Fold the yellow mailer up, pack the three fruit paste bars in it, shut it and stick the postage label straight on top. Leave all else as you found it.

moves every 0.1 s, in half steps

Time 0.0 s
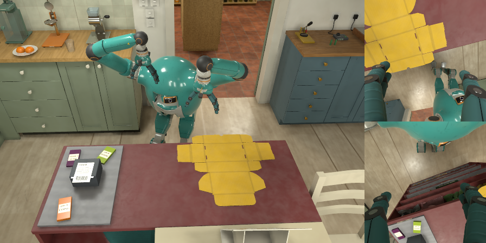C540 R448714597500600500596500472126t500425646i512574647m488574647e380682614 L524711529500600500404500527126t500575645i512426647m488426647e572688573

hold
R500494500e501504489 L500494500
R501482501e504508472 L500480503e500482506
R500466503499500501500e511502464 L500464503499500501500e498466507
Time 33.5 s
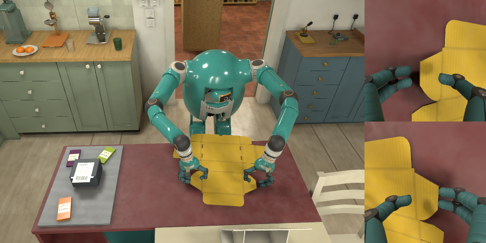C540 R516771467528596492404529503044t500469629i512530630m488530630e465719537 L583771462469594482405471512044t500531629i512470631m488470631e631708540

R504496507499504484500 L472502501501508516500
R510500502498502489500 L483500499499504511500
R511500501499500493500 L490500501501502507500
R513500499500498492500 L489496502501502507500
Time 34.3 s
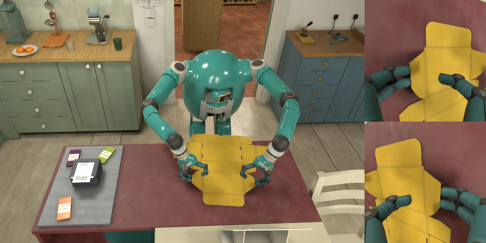C540 R519767467546588490411546504047t500469629i512533630m488532630e459721539 L577765462452586484412455516046t500531629i512468630m488468630e632710540

R531478499500496479500i500494500m500496500 L471476504502506520500i500504500
R536480498498498480500i500494501 L469478504502506520500m500504500
R538484498498498480500 L466484504503504521500i500503501
R536484498498498480500i500497501m500498500 L467482502503504519500m500500501
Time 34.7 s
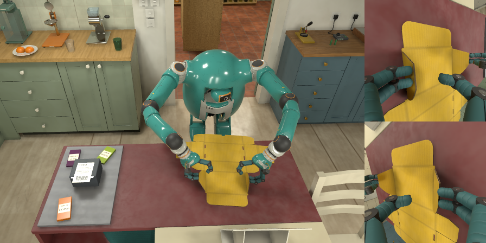C540 R526762467558581490419558502043t500469629i512528630m488530631e459723539 L571761463440579487420442518043t500531629i512471631m488471630e632712540

R523490499 L477488501i500501500
R508496500i500500501 L490496501498502504500i500499500
Ri500503500 L499500501499500501500i500498500
hold
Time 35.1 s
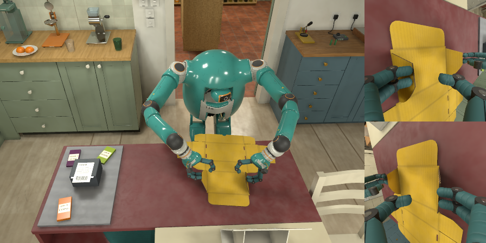C540 R528761467560579490421561501043t500469629i512527631m488530631e460724539 L568760463438577488422440519043t500531629i512471631m488470631e631713540

Rm500497500 Lm500501499
R500502500500500497500i500502500 L500502500
R500500500499498490500 L499512501500498500500
R503498500500496482500 L500524503500498497500
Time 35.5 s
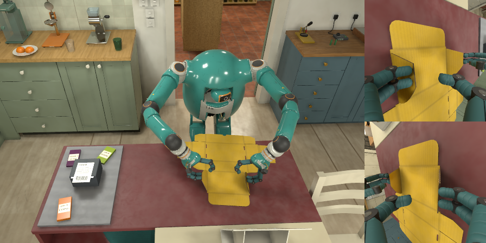C540 R528761467563577490423563501044t500469629i512530631m488530631e460725540 L568760463438577488422440518043t500531629i512470631m488471630e632713540

R503498500499496477500m500498499 L500532503499498493500
R504498499499498477500 L501530501500498492500
R506498498498500486500 L503522500500498494500m500499501
R513496499 L501512499
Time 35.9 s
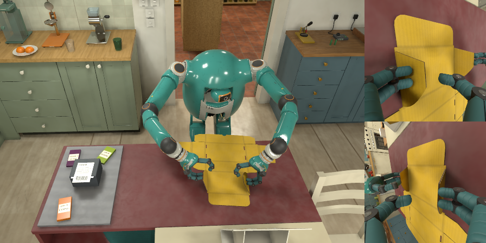C540 R530760467574567491433574499043t500469629i512529630m488529631e458729541 L569766463442580487419444517043t500531629i512470631m488471629e632714540

R521494500501500501500
R526496499501500504500 Lm500498502
R528500499500500506500m500499499
R530506498500500508500 Lm500498502
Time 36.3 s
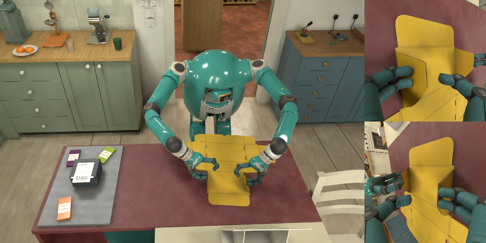C540 R535759467571569491430572499043t500469629i512529630m488529630e461728539 L569766463442580487419444517043t500531629i512470631m488471630e632715540

R530512498500500508500i500502501 Lm500498502
R527514497498502510500i500501500
R517510498m500501501
hold
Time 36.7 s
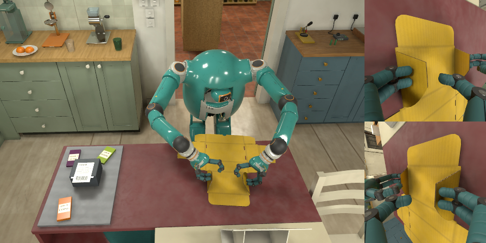C540 R539761466567573490426568499044t500469629i512531631m488529630e465727538 L569766463442580487419444517044t500531629i512470631m488470631e632715540

R500502500 Lm500498501
Ri500499500m500501501
R503502500
R514508498499500501500m500502502 L500498500498500504500m500499501
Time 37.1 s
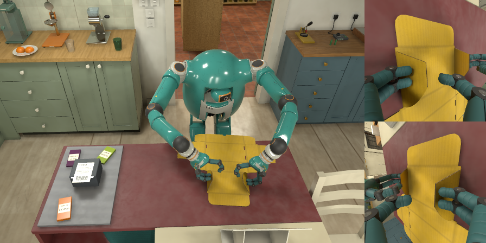C540 R539762466567573490426568499044t500469629i512530631m488529630e465727538 L569766463442580487419444517044t500531629i512470631m488469631e632715540

R528516499496500504500 L501496501497500508500
R533522500493500501500 L496494501495502510500
R530526500492500497500 L489494502495502510500
R518528500490500495500 L479498503495502512500m500501500
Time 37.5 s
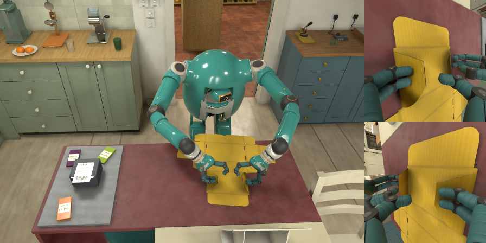C540 R546766466567573486426567495044t500469629i512530631m488531631e467729537 L568765464436576485423439520045t500531629i512470631m488467632e635716541

R513524499491498492500 L471502504492504515500m500502499
R508520500492498494500 L471510504492504515500m500503499
R507514502495500497500 L476516503491504514500
L484518501492502509500m500503500
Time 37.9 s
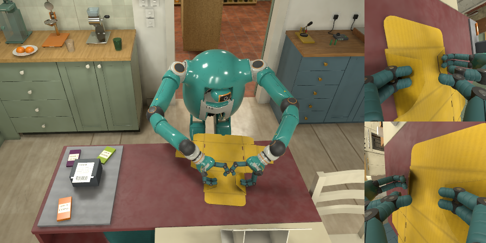C540 R547769466569570482428569491042t500470629i512530631m488529631e466732539 L562767465429568482430433526043t500531629i512470631m488470630e636720542

R501506501500500500500m500501500 L496512501496500504500
R478476506498500504500t500499501 L520478501496498496500
R451442511498502510500 L548446503497496487500t500501501m500500501
R425432515500506521500m500502501 L571436504497492479500
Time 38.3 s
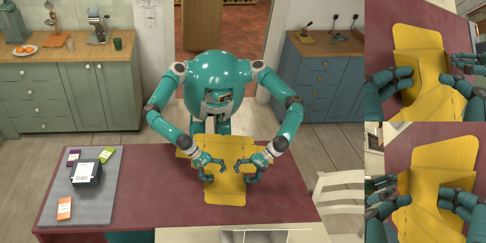C540 R542763467566573481425565491043t500469630i512530631m488530631e461729539 L567762465431569479428436527043t500531629i512470631m488471631e642717544

R418452522507506532500m500501500 L580454509502490472500m500499500
R424480532512506535500 L577478514506490468500e526438514
R438500545515506535500 L565494525512492468500
R453520561516504536500 L550506538517494468500
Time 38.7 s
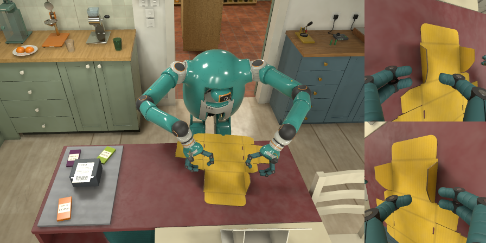C540 R524758476542589485410543500044t500469630i512530631m488530631e453718542 L585756469452585479412455518044t500532630i512470631m488470631e648705547

R466532570518502535500 L538518546522496470500
R474540574518502532500e488482505 L531524550523496472500
R482544573518504532500 L528528553521496473500
R491546562514502525500 L525534555521496473500
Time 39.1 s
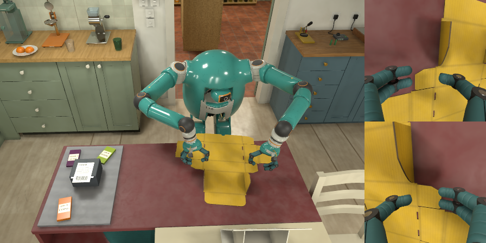C540 R518767491519598495402520505044t500469630i512530631m488530631e450714543 L592762481471595492404472510044t500532630i512470631m488470631e649700548

R500544545510500518500 L521538554519496473500
R501532526 L511544549514498477500
R501510507503500503500 L502540538509500484500
R500500500 L500524521
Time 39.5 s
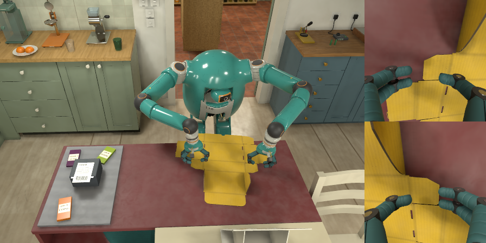C540 R518772496514599499401514506044t500469630i512530631m488530631e451716543 L594771490486599500401486506044t500532630i512470631m488470631e648699548

hold
hold
hold
R490520509501502507500 L484524503501502489500
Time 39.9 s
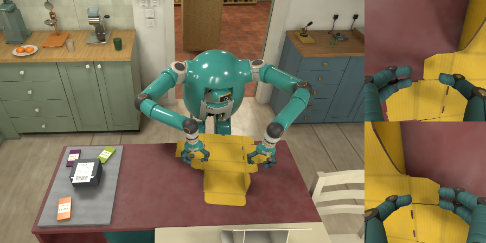C540 R518772496513599499401513506044t500469630i512530631m488530631e451716543 L594771490487599501401487506044t500532630i512470631m488470631e648699548

R483538517502504514500 L473542505500504479500e453502477
R489534515502504511500 L471538504498504483500
R502516506 L483520499
R511508501 L489512502
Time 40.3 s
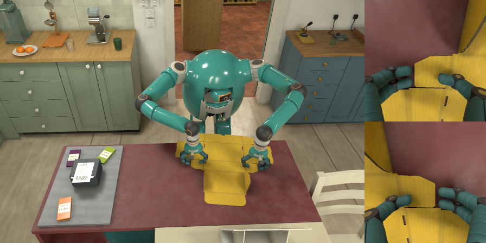C540 R516778499507600500401507508044t500469630i512530631m488530630e452717543 L590777491496600500400497509043t500530629i512470630m488470630e641700544

R516504497 L487510503t500501501
R514504498m500499500
R511502498499500496500 L493508501
R509498498498500483500 Lt500503502
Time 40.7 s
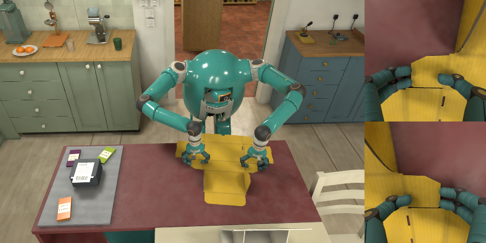C540 R519778499508600499401508509046t500469630i512532631m488532630e453717542 L588777491497600500400497508042t500529628i512470630m488470630e640700544

R504494499498500470500 Lm500500501
R501492499497498463500 Lm500500501
R501490499497498460500m500497500 Lt500504502i500500501
R501486499495500459500i500497500
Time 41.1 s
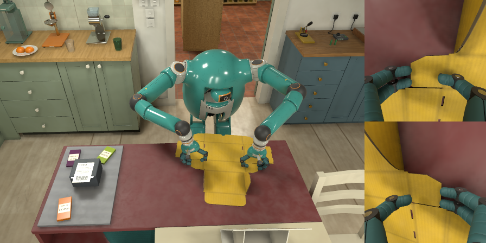C540 R519776499530595498405530508046t500469630i512532631m488532631e444720548 L588777491497600500400497508043t500530629i512470630m488470630e640700544

R503480497495500461500m500496500 Lt500504502
R506472498496500466500i500496500m500495500
R509466498496500471500i500495499
R517462498499500477500m500494499 Lt500503502m500501501
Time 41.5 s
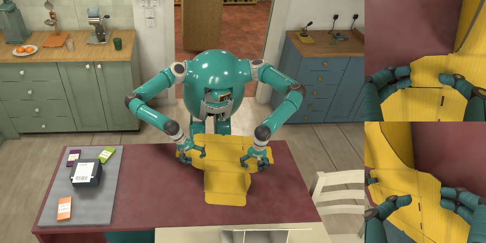C540 R519770498553585495416553508046t500469630i512532631m488532631e437722555 L588777491497600499400497508045t500531629i512469631m488469631e640700544

R527460497498498483500i500494498m500493499 Lt500503502i500501500
R537460497498498486500 L497510503t500503502i500502500
R543468497499500490500i500495500
R547478496500500492500 Li500503500m500502500
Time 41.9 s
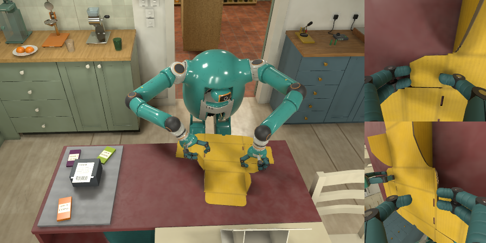C540 R526762498559580495420559507040t500469630i512526629m488526629e437721554 L588777491497600499400497508046t500532629i512469631m488469631e640700544

R547486496i500500501 Lm500503500
R547494496500500494500i500502501m500502502 Li500503500
R544502496499500493500i500504502m500503503 Lt500502502
R543512497499500493500i500505502m500505503 Li500503500m500503500
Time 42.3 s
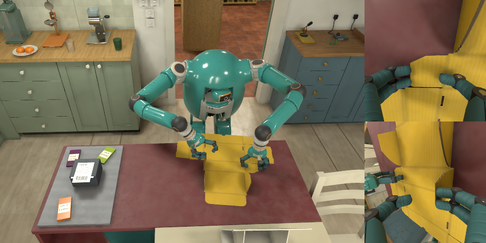C540 R535760497562578495422562507040t500469630i512527630m488526630e442723550 L588777491496600499400496508046t500532629i512469631m488469631e640700544

R539518495499500493500i500505501m500506502
R534520496499500493500i500503500m500504501 Lt500501502i500504499
R527526497498500491500m500503501
R520530496498500489500 Lm500504500
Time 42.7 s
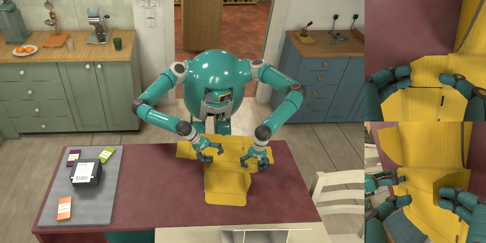C540 R542765497567574494426567506044t500469630i512530631m488530632e446727548 L588777491496600499400496508046t500532630i512469631m488469631e640700544

R514528495499500487500m500502500
R510524496
R504512499 L500510503t500500502
R480472502501500504500 L508500500502500506500
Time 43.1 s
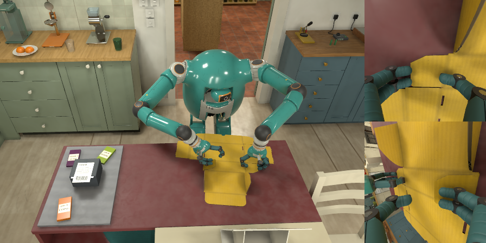C540 R543768497570572495429570506044t500469630i512530631m488531631e446731548 L588777491496600500400496508045t500532630i512470630m488470631e640700544

R459436505502500511500m500501500 L517490501504500510500m500504499
R463436503501500523500 L518482500501500510500t500499499m500502499
R477462504502500533500m500499500 L511478501i500498500m500498499
R483480502503500537500 L506486500500500503500m500497500
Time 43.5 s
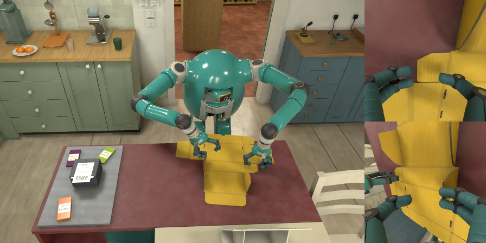C540 R536757497555583495417555507045t500469630i512530631m488531631e445721547 L591773491490599500401490508042t500532630i512472630m488472630e645700546

R482488500503500537500
R480500502503500537500
R476508503503500537500m500499499
R476518503505500539500
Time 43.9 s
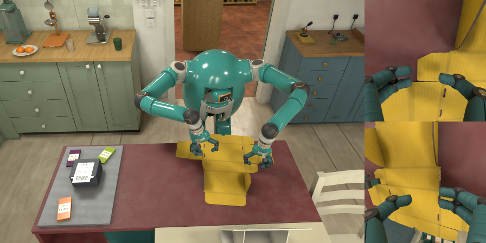C540 R530758497531595497405531508044t500469630i512530631m488530631e451713543 L591773491490599501401490508044t500531630i512471630m488470630e645699546

R477522501503500537500
R484516501501500523500
Re503490497
hold
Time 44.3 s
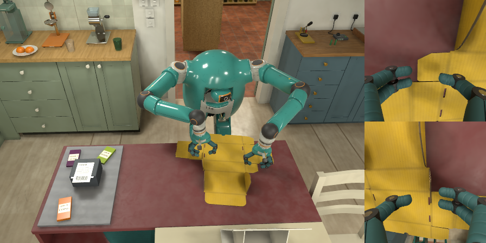C540 R527761498517598498402517508044t500469630i512530631m488530630e456710541 L591773491490599501401490508044t500531630i512470630m488470630e645699546

hold
R510532499501500507500
R517566498502500517500 L500504500
R521578497502500517500 L500518500500500497500
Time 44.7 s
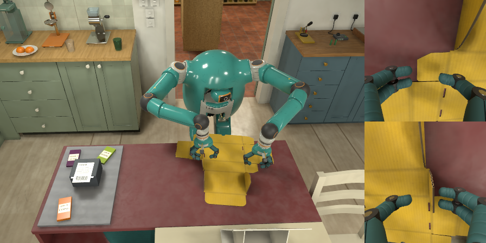C540 R529769497510600499401510508044t500469630i512530631m488530630e459712539 L591773491490599500401490508044t500531630i512470630m488470630e645700546

R520566496502500514500 L497526500499500493500
R516548499501502513500 L493524501500500494500
R511526501499500511500 L490514501
R507514499500500508500 L490506501
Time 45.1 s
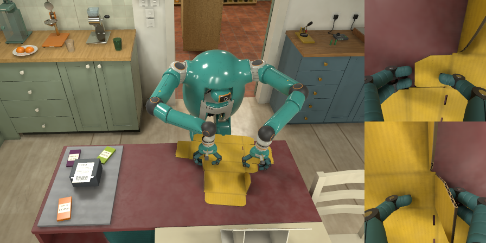C540 R532778497501600500400501508044t500469630i512530631m488530630e467716536 L590777491493600500401493508044t500531630i512470630m488470630e643701545

R504512499501500507500 L486506502
L484504503500500500500i500499501m500500501
R499510499500500503500 L486504502500500503500
L490500501502500517500i500500501
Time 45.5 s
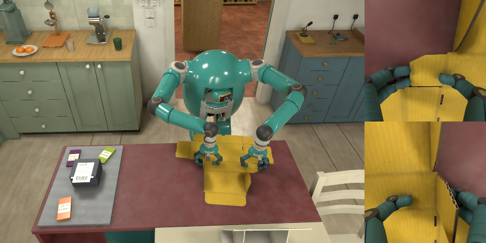C540 R533778497499600499400499508043t500470628i512531631m488530630e469716535 L588777491492600500401492508047t500532630i512468630m488468630e642701544

Rt500498502 L494498500504500531500m500502501
Ri500499500 L497496500503500537500i500503501
L497492500503500540500m500504501e543520521
Rt500497503m500500501 L497490500503502540500
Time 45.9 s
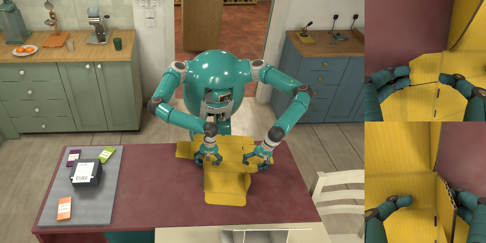C540 R532778497499600499400499509043t500470628i512530631m488530630e469716535 L588774491466594502406466507047t500532630i512468631m488467631e650705548

L496484501503502540500i500504500m500505500
R500508500 L493478501502500536500i500505499
Rt500496503m500499500 L489468499501500528500m500506499
L482462500501500523500i500506499
